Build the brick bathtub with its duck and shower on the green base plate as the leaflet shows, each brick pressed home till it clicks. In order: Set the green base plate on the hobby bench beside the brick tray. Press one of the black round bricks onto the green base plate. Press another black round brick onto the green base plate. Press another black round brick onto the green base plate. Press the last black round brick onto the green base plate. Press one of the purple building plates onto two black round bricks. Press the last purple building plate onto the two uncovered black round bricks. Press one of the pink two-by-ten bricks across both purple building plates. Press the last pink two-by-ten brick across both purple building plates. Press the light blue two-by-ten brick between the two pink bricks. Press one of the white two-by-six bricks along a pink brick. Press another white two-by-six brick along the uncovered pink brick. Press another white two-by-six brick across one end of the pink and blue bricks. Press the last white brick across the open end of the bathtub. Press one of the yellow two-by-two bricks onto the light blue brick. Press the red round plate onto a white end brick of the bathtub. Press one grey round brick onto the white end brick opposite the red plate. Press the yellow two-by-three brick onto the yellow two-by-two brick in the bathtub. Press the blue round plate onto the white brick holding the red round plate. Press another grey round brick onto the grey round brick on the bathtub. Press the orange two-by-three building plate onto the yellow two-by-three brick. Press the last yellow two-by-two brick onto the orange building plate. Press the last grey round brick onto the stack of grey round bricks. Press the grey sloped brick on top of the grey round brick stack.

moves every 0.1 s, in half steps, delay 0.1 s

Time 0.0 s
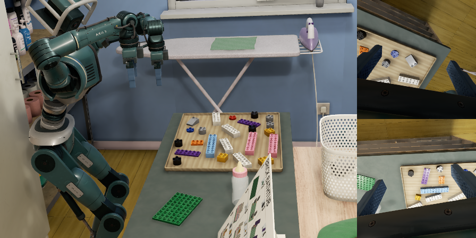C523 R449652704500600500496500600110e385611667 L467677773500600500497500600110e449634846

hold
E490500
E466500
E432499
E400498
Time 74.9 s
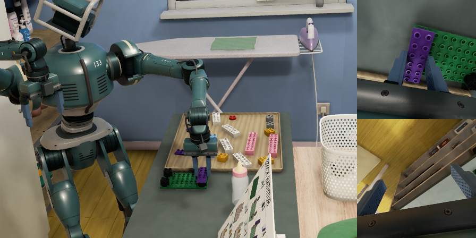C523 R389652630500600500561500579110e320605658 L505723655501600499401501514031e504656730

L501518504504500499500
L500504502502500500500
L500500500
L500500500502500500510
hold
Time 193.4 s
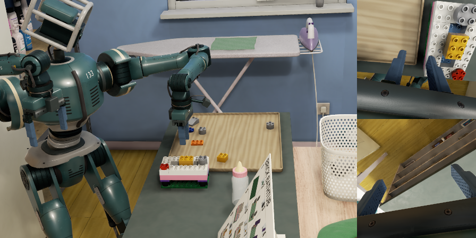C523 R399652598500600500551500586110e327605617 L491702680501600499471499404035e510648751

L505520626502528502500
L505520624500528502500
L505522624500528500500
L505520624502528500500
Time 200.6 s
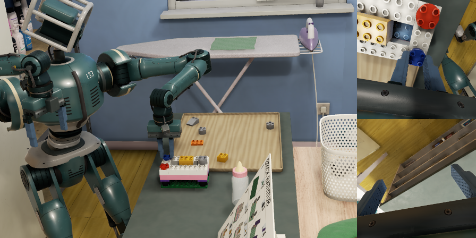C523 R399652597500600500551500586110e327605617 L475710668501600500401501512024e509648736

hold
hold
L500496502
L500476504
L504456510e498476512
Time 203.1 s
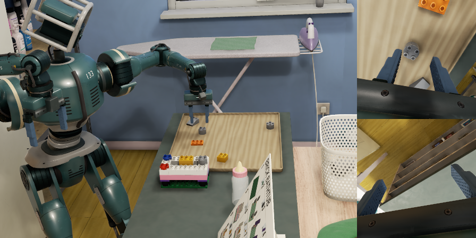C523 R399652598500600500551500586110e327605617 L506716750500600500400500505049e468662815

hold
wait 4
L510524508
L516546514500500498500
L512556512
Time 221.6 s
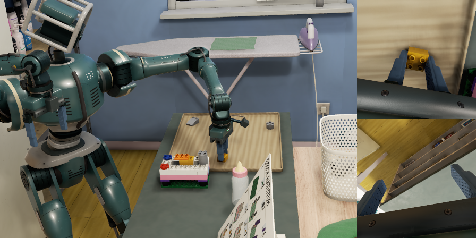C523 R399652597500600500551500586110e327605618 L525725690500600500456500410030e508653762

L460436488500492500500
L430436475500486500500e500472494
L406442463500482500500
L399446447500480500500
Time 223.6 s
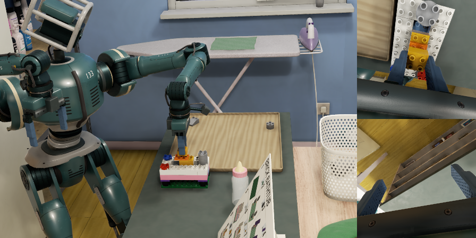C523 R399652598500600500551500586110e327605617 L490702658500600500487500401030e507640732

L502510500
L500514502
L500518502
L502522504502500502500
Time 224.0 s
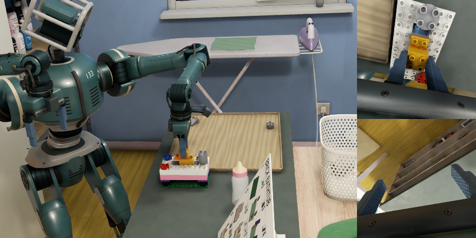C523 R399652598500600500551500586110e327605617 L491703658501600500487500401030e507641732

L502526504
hold
hold
hold
L500512502502500500500
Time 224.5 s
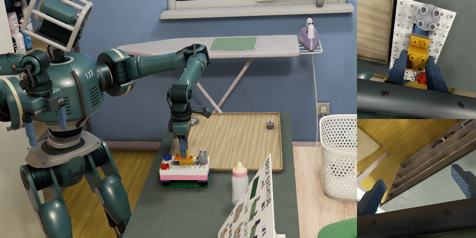C523 R399652598500600500551500586110e327605617 L491704658500600500487500401030e508642732

L500502502
L500500500500500500500
L500500500500500500511
hold
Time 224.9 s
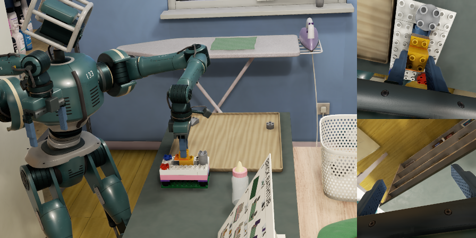C523 R399652597500600500551500586110e327605617 L491704658500600500487500401030e508642732

hold
hold
L500494500
L500474502
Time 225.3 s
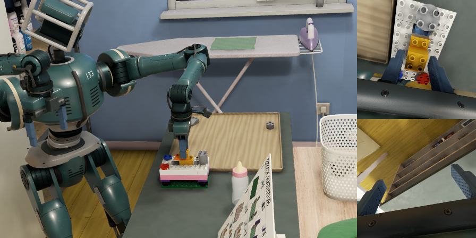C523 R399652598500600500551500586110e327605617 L491704658500600500487500401041e508642732

L504452506
L522448526
L545460549500500500508
L567486573
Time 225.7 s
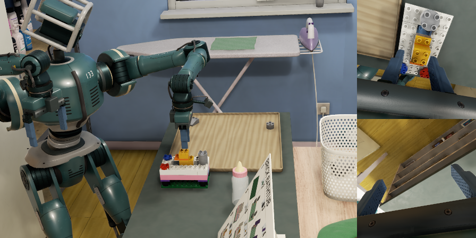C523 R399652597500600500551500586110e327605617 L494695662500600500487500401041e508639735

L579508587500502500500
L585520595e499518600
L585522595
L585520593
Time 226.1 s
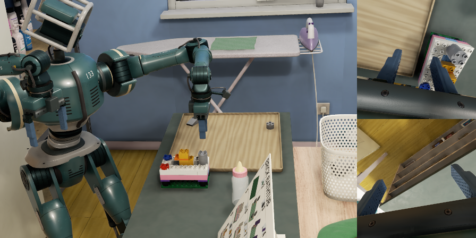C523 R399652598500600500551500586110e327605617 L511696680500600500486500401049e509642754

L585520595
L587520595500500500500
L585520595
L585520593
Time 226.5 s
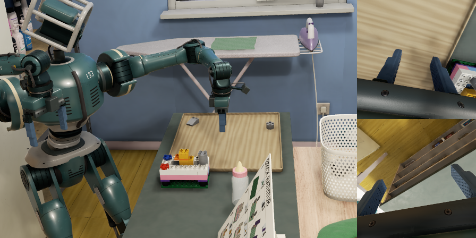C523 R399652598500600500551500586110e327605617 L529700700500600500486500401049e506648770

L585520593
L585520593
L585522595500502500500
L585520595
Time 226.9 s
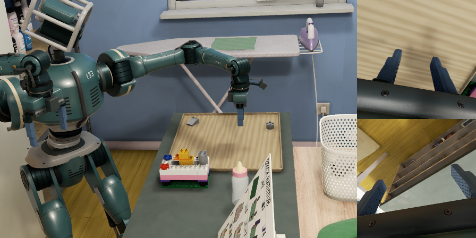C523 R399652598500600500551500586110e327605617 L547705720499600500486500401049e502652780

L585520593
L585520593e500498494
L583520591e508492482
L575520581
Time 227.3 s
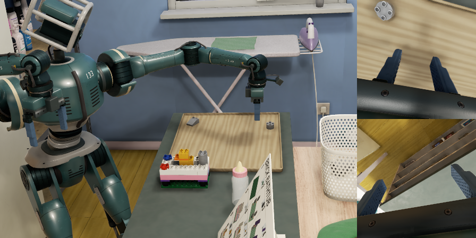C523 R399652598500600500551500586110e327605617 L565709740499600500486500401049e502653781

L563522565
L544530543500502498500
L528534526
L514524512
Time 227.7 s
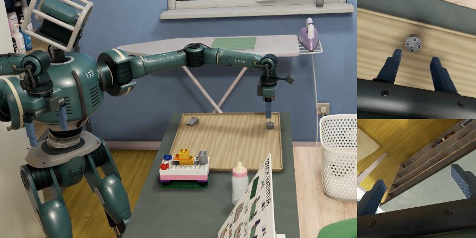C523 R399652598500600500551500586110e327605617 L577715753499600500485500401049e505653775

hold
L502500498
hold
hold
L500518500
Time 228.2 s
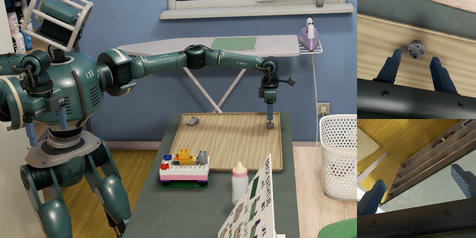C523 R399652598500600500551500586110e327605617 L578717753500600500485500401049e505654772

L502534500502498498500
L502546500
L502544500
L500530500
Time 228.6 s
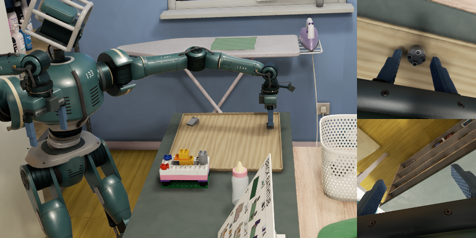C523 R399652598500600500551500586110e327605617 L578724753500600501486501401049e506655772

hold
hold
L500498500500500500469
hold
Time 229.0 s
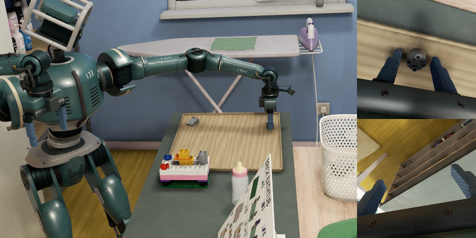C523 R399652598500600500551500586110e327605617 L578727753500600501486501401049e506657771

hold
hold
hold
hold
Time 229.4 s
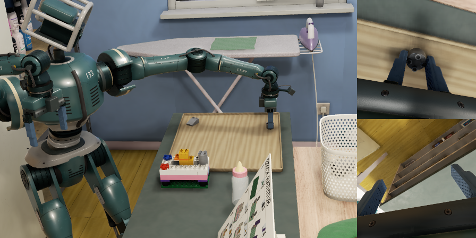C523 R399652598500600500551500586110e327605617 L578727753500600501486501401031e506657771

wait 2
L492482490500502500500
L484466478500506500500
L470462458500510500500
L453468441500514502500
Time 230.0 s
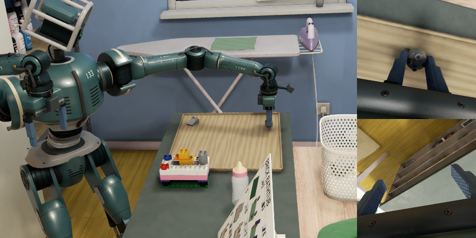C523 R399652598500600500551500586110e327605617 L576722750501600501483501402031e505655773

L437470419500518502500
L427468403500522500500
L421468395500524500500
L419468393498524502500
